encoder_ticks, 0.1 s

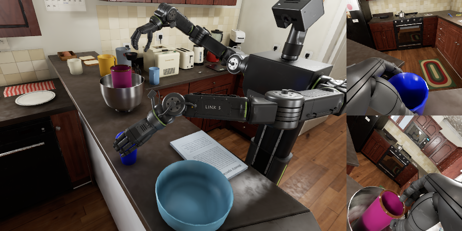R joints 9 103 18 102 95 -62 19, 492 -441 1405, 29 2 -96, 96 -1 28, 32, tips 13 17 104, 17 61 105, 3 61 105, -10 62 102, -23 64 92. L joints 94 -2 -100 46 71 -42 89, 722 -110 1205, 17 -55 -82, -97 -26 -2, 75, tips 12 8 104, 18 -81 105, 3 -77 105, -10 -76 102, -24 -87 86. Torso joints 881. Camera 905 372 1609, -51 -68 -52, -81 58 5
2154,3223,2254,3211,3127,1348,2262,32,13,17,104,17,61,105,3,61,105,-10,62,102,-23,64,92,3121,2021,907,2568,2852,1569,3055,75,12,8,104,18,-81,105,3,-77,105,-10,-76,102,-24,-87,86,881

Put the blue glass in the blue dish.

2156,3222,2254,3212,3126,1346,2262,31,13,17,104,17,61,105,4,61,105,-10,62,102,-23,64,92,3122,2022,907,2571,2851,1568,3057,73,12,6,105,18,-81,105,3,-77,104,-10,-74,102,-24,-88,85,881
